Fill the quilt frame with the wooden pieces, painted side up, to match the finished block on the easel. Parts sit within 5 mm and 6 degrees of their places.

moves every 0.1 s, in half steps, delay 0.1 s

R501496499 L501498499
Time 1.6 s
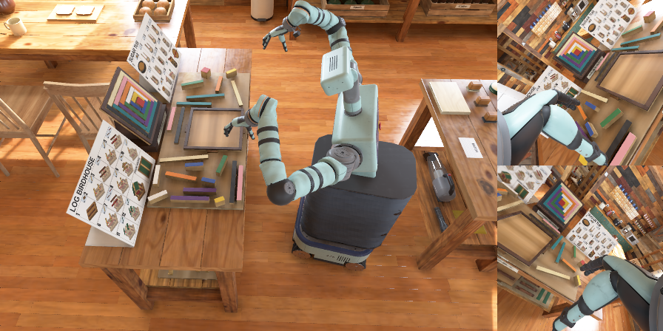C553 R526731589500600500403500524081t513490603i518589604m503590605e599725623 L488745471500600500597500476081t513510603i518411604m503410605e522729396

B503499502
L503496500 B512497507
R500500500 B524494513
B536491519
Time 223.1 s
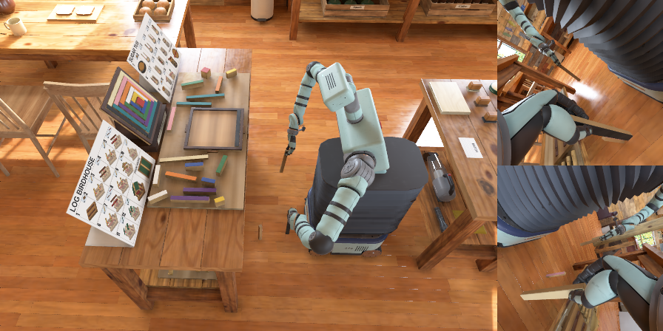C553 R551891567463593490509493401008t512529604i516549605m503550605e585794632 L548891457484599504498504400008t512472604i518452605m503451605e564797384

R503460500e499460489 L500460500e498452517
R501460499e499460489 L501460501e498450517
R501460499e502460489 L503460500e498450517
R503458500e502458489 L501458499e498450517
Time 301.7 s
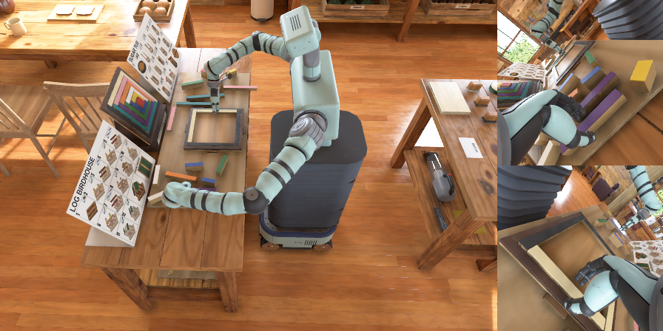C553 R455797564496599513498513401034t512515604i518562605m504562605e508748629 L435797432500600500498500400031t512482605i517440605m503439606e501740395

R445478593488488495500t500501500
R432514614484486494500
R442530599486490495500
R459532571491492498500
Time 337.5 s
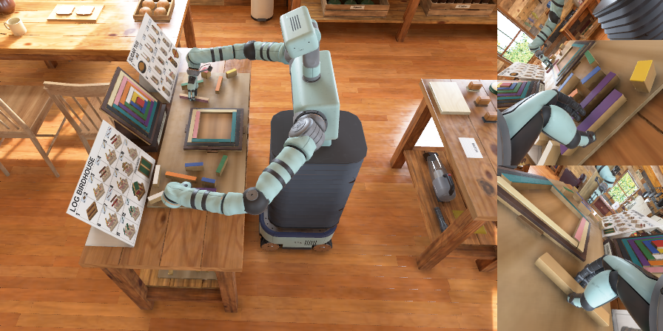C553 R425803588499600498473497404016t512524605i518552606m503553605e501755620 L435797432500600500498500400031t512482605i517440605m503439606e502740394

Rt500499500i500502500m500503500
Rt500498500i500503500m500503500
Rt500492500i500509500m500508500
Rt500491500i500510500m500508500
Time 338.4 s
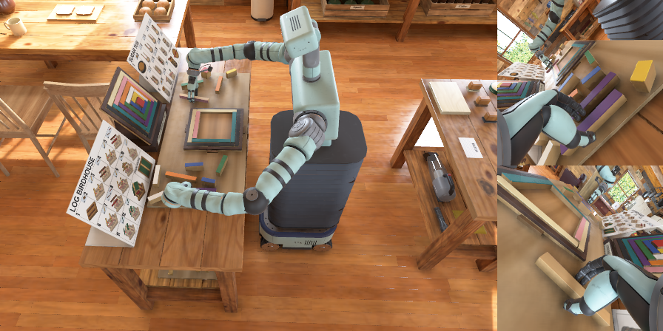C553 R425804588499600498473497404037t513515605i518565606m503564605e501755620 L435797432500600500498500400031t512482605i517440605m503439606e502740394

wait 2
R503494500
R503488500
R501480501
R501470501
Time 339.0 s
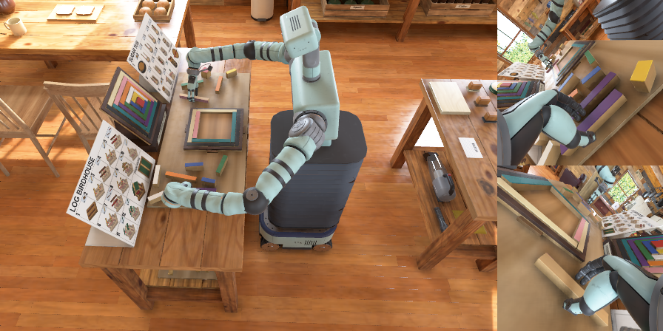C553 R425802588499600498473497404037t513515605i518565606m503564605e501755620 L435797432500600500498500400031t512482605i517440605m503439606e502740394

R503462500
R504466498
R501476493500498500500
R498484487503496500500
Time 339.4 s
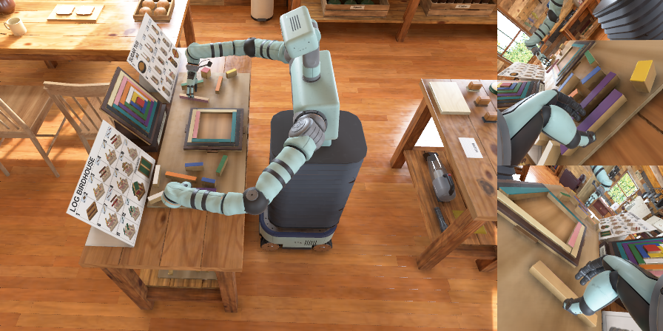C553 R425796588499600498473498404037t513515605i518565606m503564605e501752622 L435797432500600500498500400031t512482605i517440605m503439605e502740394

R495488482504496498500
R495488482501496499500
R495488485501496499500
R500498492
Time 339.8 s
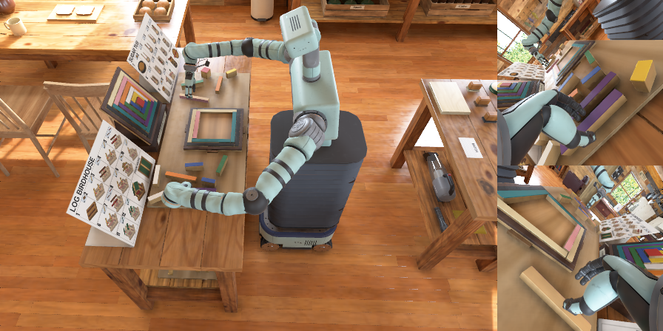C553 R423793584500600499476499403037t513515605i518565606m503564605e498750620 L435797432500600500498500400031t512482605i517440605m503439605e502740394

R503512497
R503514500
R503506500
hold
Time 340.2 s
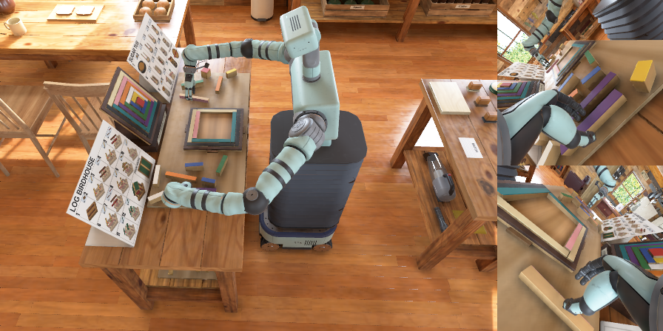C553 R423796584501600500476500403037t513515605i518565606m503564605e497751618 L435797432500600500498500400031t512482605i517440605m503439606e502740394

hold
hold
R501510499
R500522500
R501516501
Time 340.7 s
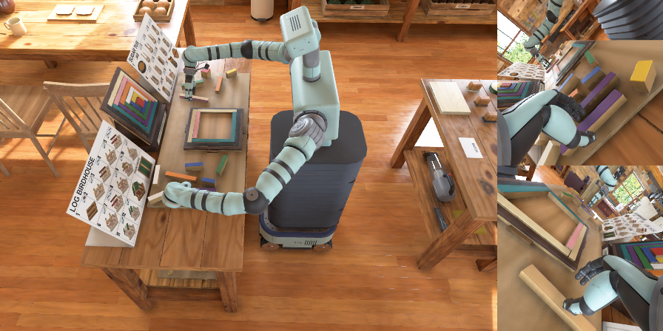C553 R423798583500600500477500403037t513515605i518565606m503564605e497752618 L435797432500600500498500400031t512482605i517440605m503439605e502740394

R503506503
R506502514500498503500
R510502525
R507508522500500500500
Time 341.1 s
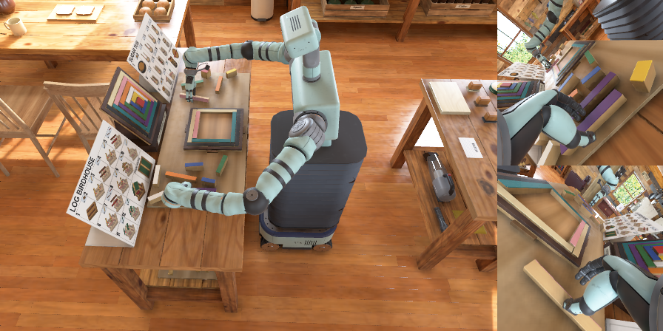C553 R423800585500600500477500403037t513515605i518565606m503564605e498753618 L435797432500600500498500400031t512482605i517440605m503439606e502740394

R505512515
R505506510
R505496510
R505484510
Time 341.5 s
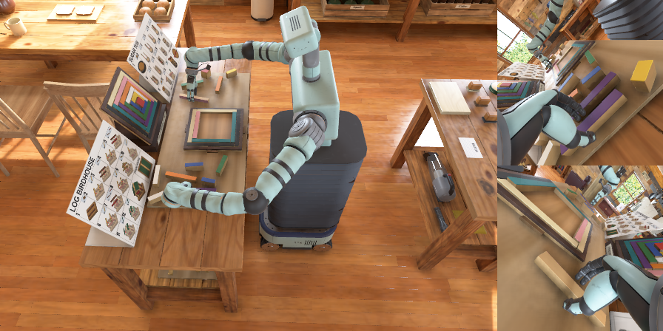C553 R424802589500600500477500403037t513515605i518565606m503564605e499754619 L435797432500600500498500400031t512482605i517440605m503439606e502740394

R505472507
R503456506
R503446503
R503462503
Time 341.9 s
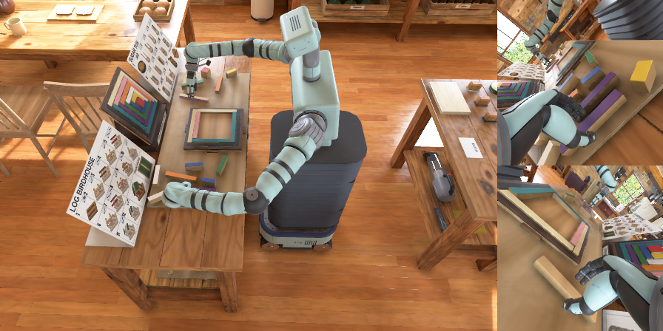C553 R424795590500600500477500403037t513515605i518565606m503564605e499751621 L435797432500600500498500400031t512482605i517440605m503439606e502740394

R503484500
hold
hold
hold
R503498500
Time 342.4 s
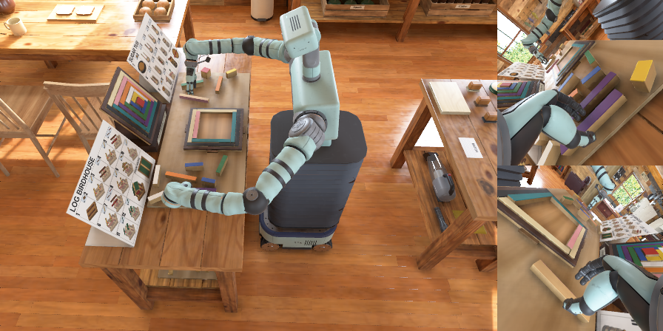C553 R424792590500600500477500403037t513515605i518565606m503564605e499749621 L435797432500600500498500400031t512482605i517440605m503439606e502740394

hold
R504498498
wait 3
R500502494
R499508486
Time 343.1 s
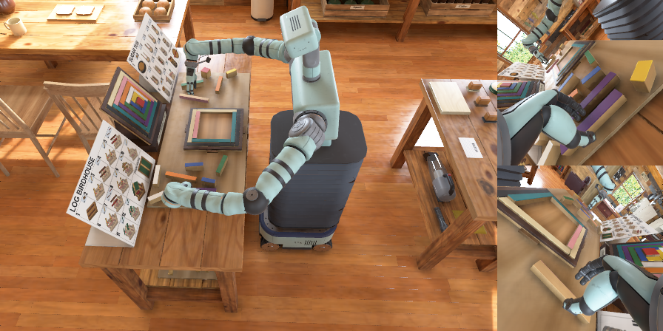C553 R424792590500600500477500403037t513515605i518565606m503564605e500749622 L435797432500600500498500400031t512482605i517440605m503439606e502740394

R497514476
R496520472
R497516476
R501512482
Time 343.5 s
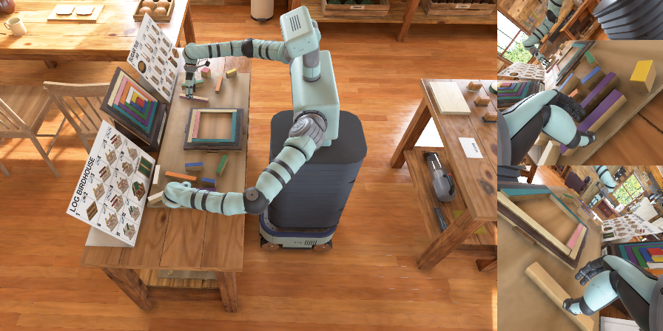C553 R423796586500600500477500403037t513515605i518565606m503564605e498751619 L435797432500600500498500400031t512482605i517440605m503439605e502740394

R501512493
R501514499
R503510500
R503506503
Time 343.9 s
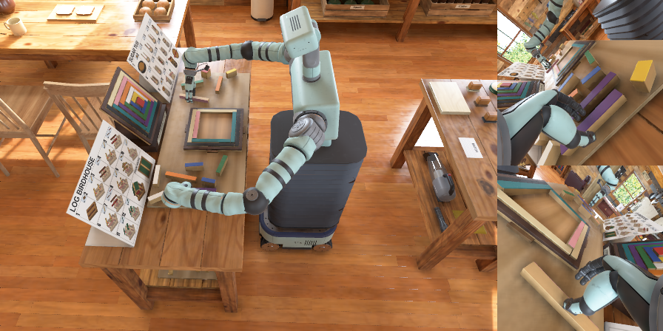C553 R423799583500600500477500403037t513515605i518565606m503564605e497753617 L435797432500600500498500400031t512482605i517440605m503439606e502740394

R506506514
R508506527
R507512525
R505514515
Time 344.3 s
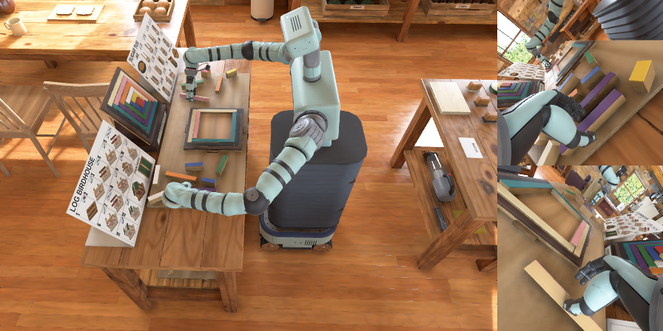C553 R424800586500600501477501403037t512514605i518565606m503564605e498753618 L435797432500600500498500400031t512482605i517440605m503439606e501740394

R506508511
R505496510
R505484510
R505472507
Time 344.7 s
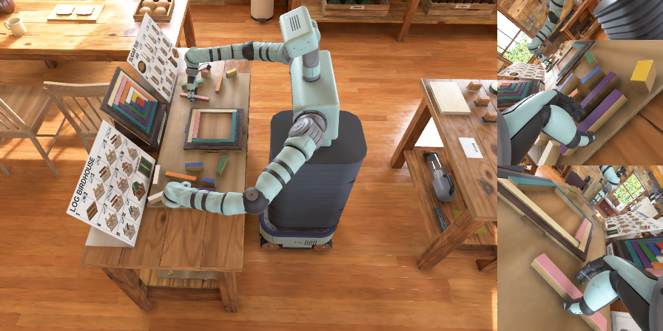C553 R424802589500600500477500403037t513514605i518565606m503564605e499754619 L435797432500600500498500400031t512482605i517440605m503439606e502740394

R503456506
R503446503
R504462501
hold
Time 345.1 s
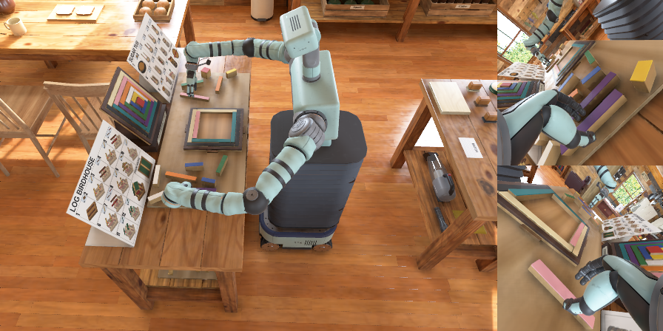C553 R424794590500600500477500403037t513515605i518565606m503564605e500750621 L435797432500600500498500400031t512482605i517440605m503439606e502740394

hold
hold
R501504501t500501500i500498500m500499500
R501512501
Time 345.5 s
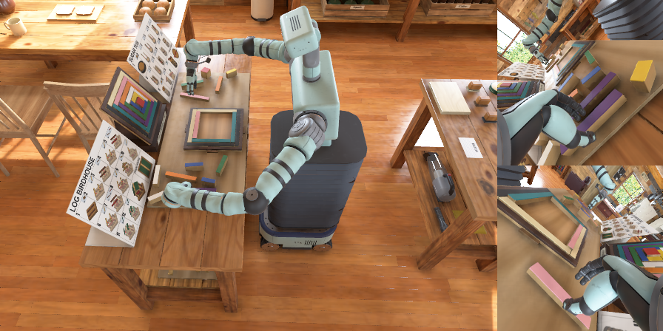C553 R425793590500600500477500403037t513515605i518565606m503564605e500750621 L435797432500600500498500400031t512482605i517440605m503439606e502740394

R503520500
R503524500500502500500t500501500
R504516501
hold
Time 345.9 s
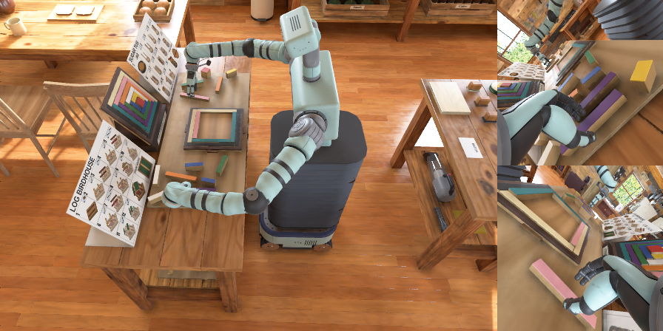C553 R425797590500600500476500403035t513515605i518563606m503563605e500752620 L435797432500600500498500400031t512482605i517440605m503439605e502740394

hold
hold
hold
R500514500t500503500i500496500m500498501
R500530500500502500500t500505500i500494500m500496501
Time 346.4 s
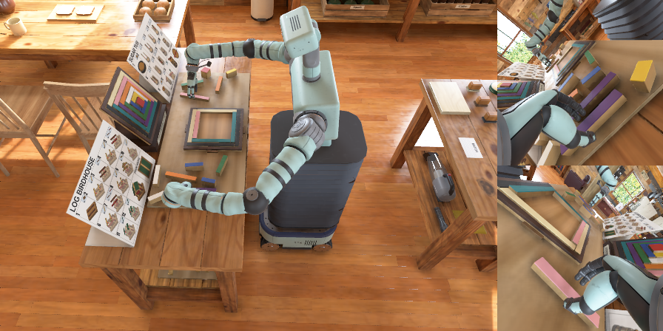C553 R425798590500600500476500403034t513516605i518563606m503563605e500752621 L435797432500600500498500400031t512482605i517440605m503439606e502740394

R503520500t500505500i500494500m500495500
R503504500t500505500i500493500m500494500
Rt500505500i500493500m500494500
Rt500505500i500493500m500494500
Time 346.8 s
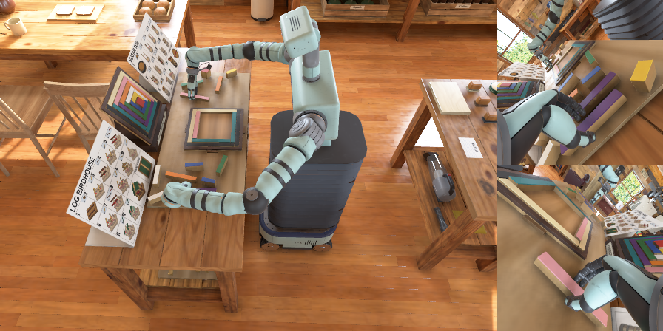C553 R424803590500600500475500403024t513521605i518556606m503558606e500755619 L435797432500600500498500400031t512482605i517440605m503439606e502740394

Rt500505500i500493500m500494500
Rt500500499i500498499m500494499
Rt500502499i500497499m500498499
Rt500510497i499493497m500498498
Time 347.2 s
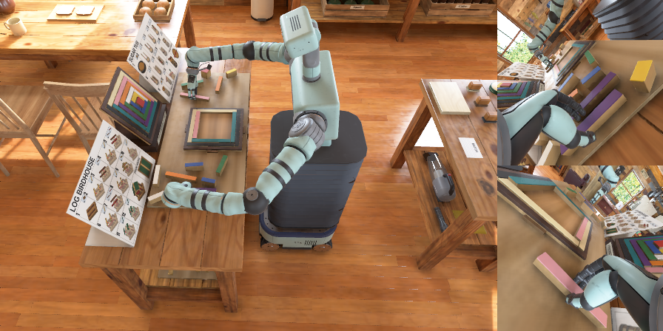C553 R424803590500600500475500403017t513522605i518551607m503552606e500754619 L435797432500600500498500400031t512482605i517440605m503439606e502740394

R503494500t501518495i499489496m500497498
R503490500t502522493i499486495m500495498
R507478495t502520494e499488507
R516464485500496500500e503482514
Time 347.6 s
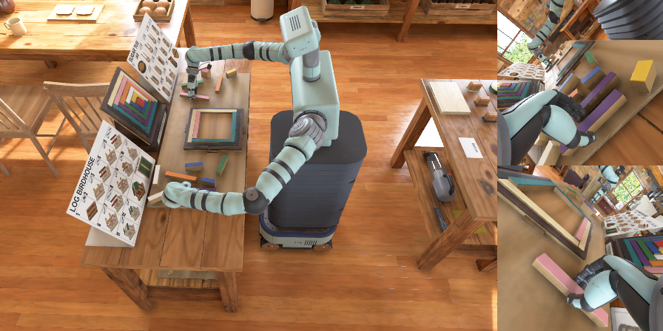C553 R424802590500600500475500403015t512524604i518550606m503552605e500754619 L435797432500600500498500400031t512482605i517440605m503439606e502740394

R539438460499492501500m501494498
R564422436499488501500
R577446421499484499500
R582480415500482497500
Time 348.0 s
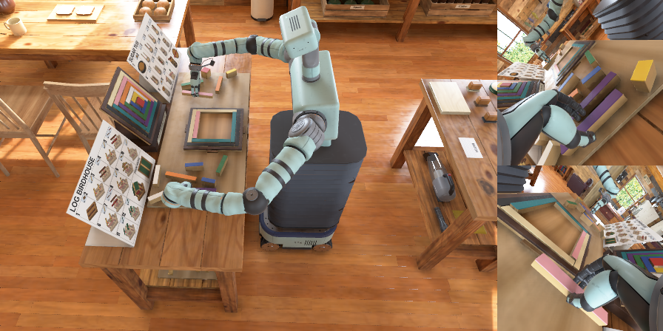C553 R432790582499600501481500402014t512524604i519550606m504552605e504749626 L435797432500600500498500400031t512482605i517440605m503439606e502740394

R582502413499482499500
R578512417497482497500
R563520433497486497500
R547524454499490499500
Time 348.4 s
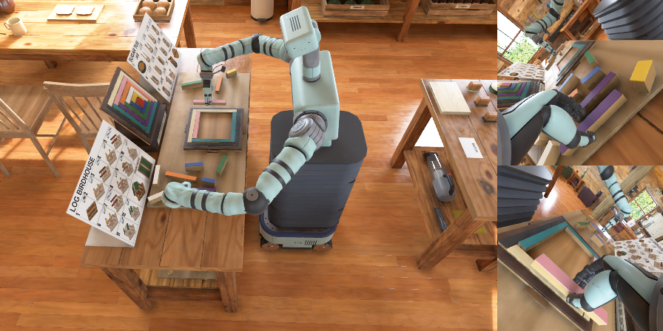C553 R449789563499600501494501400014t512524604i519550606m504552605e508751628 L435797432500600500498500400031t512482605i517440605m503439605e501740394

R526516475
R510504492t504519494m500494497
hold
hold
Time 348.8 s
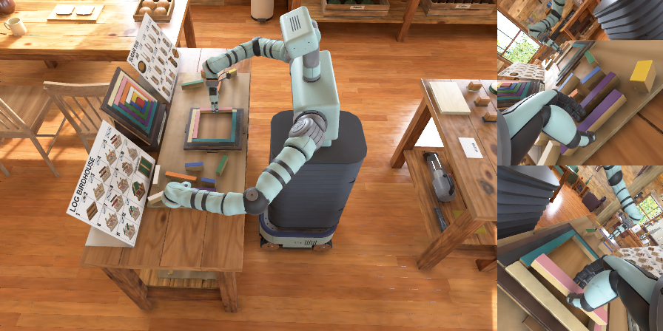C553 R455793556500600500498500400014t512524604i519550606m504552605e508754627 L435797432500600500498500400031t512482605i517440605m503439605e501740394

hold
hold
R503508497500502492500 L503502503
R500518494499504486500 L502506504
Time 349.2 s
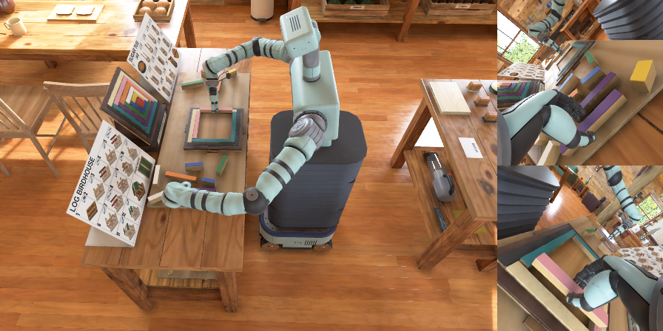C553 R455793556500600500498500400014t513524605i519550606m504551605e508754627 L435797432500600500498500400031t512482605i517440605m503439606e502740394

R494514497498504490500 L500508503500502500500
R492504500500502497500 L501506501
R497502500509500505500 L503502500
R504506498516500512500 L503500497
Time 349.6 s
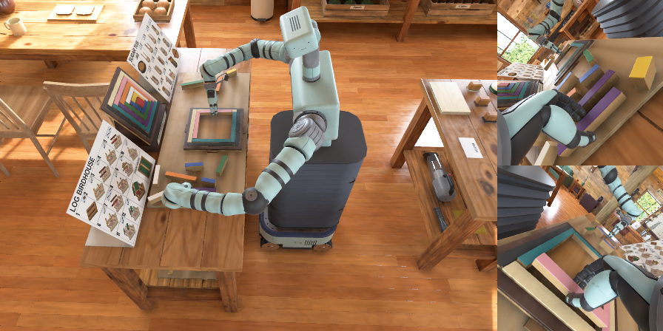C553 R454797556507600499496500400014t514524605i519550606m504551605e506755625 L435799433500600500497500400031t512482605i517440605m503439605e501741395

R507512498519500509500 L503506497
R506512503516500504500 L503510500
R503506503510500501500 L501506501
hold
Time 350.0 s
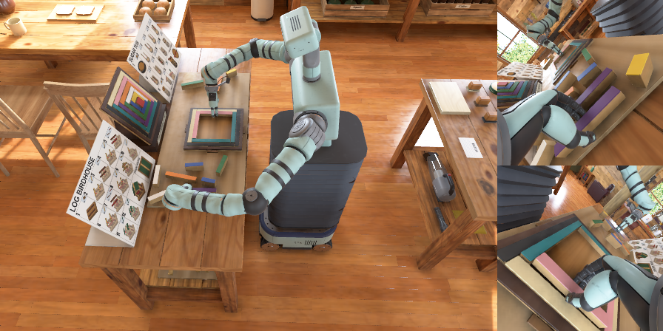C553 R455799556502599512496512401014t514524605i519550606m504551605e505755624 L435801432500600500497500400031t512482605i517439605m503439605e501742395

R503498500
hold
hold
hold
hold
